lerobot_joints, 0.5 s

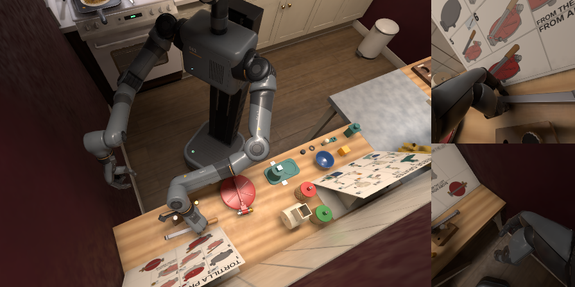R joints 50 23 -33 79 53 -85 66, 654 -29 143, -37 51 -77, 86 -14 -50, 18, tips 17 22 123, 26 70 125, 6 44 75, -13 40 67. L joints 55 41 -70 72 42 -94 128, 648 295 17, 0 -1 -100, -14 -99 1, 1, tips 13 -33 123, 24 -57 125, 6 -44 68, -13 -40 60. Torso joints 725. Base. Camera 725 399 1070, -40 -22 -89, -54 84 4
{"right_j1.pos": 50.3, "right_j2.pos": 23.3, "right_j3.pos": -32.9, "right_j4.pos": 78.8, "right_j5.pos": 53.3, "right_j6.pos": -85.1, "right_j7.pos": 65.7, "right_grip.pos": 19, "right_thumb_x.pos": 16.5, "right_thumb_y.pos": 22.5, "right_thumb_z.pos": 123.3, "right_index_x.pos": 25.6, "right_index_y.pos": 70.0, "right_index_z.pos": 124.5, "right_middle_x.pos": 5.6, "right_middle_y.pos": 43.8, "right_middle_z.pos": 74.5, "right_ring_x.pos": -13.1, "right_ring_y.pos": 40.1, "right_ring_z.pos": 66.7, "left_j1.pos": 54.5, "left_j2.pos": 41.2, "left_j3.pos": -70.5, "left_j4.pos": 72.2, "left_j5.pos": 41.6, "left_j6.pos": -93.7, "left_j7.pos": 127.8, "left_grip.pos": 1, "left_thumb_x.pos": 12.9, "left_thumb_y.pos": -33.5, "left_thumb_z.pos": 122.9, "left_index_x.pos": 24.4, "left_index_y.pos": -57.1, "left_index_z.pos": 125.2, "left_middle_x.pos": 5.6, "left_middle_y.pos": -44.2, "left_middle_z.pos": 68.1, "left_ring_x.pos": -13.3, "left_ring_y.pos": -40.3, "left_ring_z.pos": 60.1, "t1.pos": 724.9, "forward.pos": 0.0, "left.pos": 0.0, "turn_left.pos": 0.0}

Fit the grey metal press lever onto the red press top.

{"right_j1.pos": 50.1, "right_j2.pos": 23.4, "right_j3.pos": -33.0, "right_j4.pos": 79.0, "right_j5.pos": 53.1, "right_j6.pos": -85.0, "right_j7.pos": 65.8, "right_grip.pos": 19, "right_thumb_x.pos": 16.6, "right_thumb_y.pos": 22.5, "right_thumb_z.pos": 123.4, "right_index_x.pos": 26.0, "right_index_y.pos": 69.9, "right_index_z.pos": 124.6, "right_middle_x.pos": 5.6, "right_middle_y.pos": 43.8, "right_middle_z.pos": 74.6, "right_ring_x.pos": -13.1, "right_ring_y.pos": 40.2, "right_ring_z.pos": 66.8, "left_j1.pos": 55.2, "left_j2.pos": 45.0, "left_j3.pos": -69.2, "left_j4.pos": 78.7, "left_j5.pos": 43.3, "left_j6.pos": -96.0, "left_j7.pos": 128.3, "left_grip.pos": 0, "left_thumb_x.pos": 20.7, "left_thumb_y.pos": -56.5, "left_thumb_z.pos": 114.8, "left_index_x.pos": 22.4, "left_index_y.pos": -33.3, "left_index_z.pos": 113.6, "left_middle_x.pos": 5.6, "left_middle_y.pos": -44.2, "left_middle_z.pos": 64.1, "left_ring_x.pos": -13.2, "left_ring_y.pos": -41.3, "left_ring_z.pos": 57.5, "t1.pos": 726.8, "forward.pos": 0.0, "left.pos": 0.0, "turn_left.pos": 0.0}
